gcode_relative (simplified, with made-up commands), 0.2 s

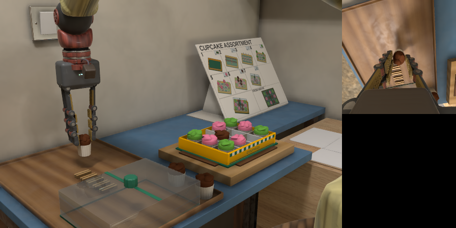R 640 -481 95, 0 0 -100, -58 -82 0, 33. Camera 125 243 393, 35 -89 -28, -93 -36 0

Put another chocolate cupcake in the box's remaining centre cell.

G91 G1 X-26.9 Y-18.8 Z27.8 A-0.1 B-0.1 C5.5 S30.4
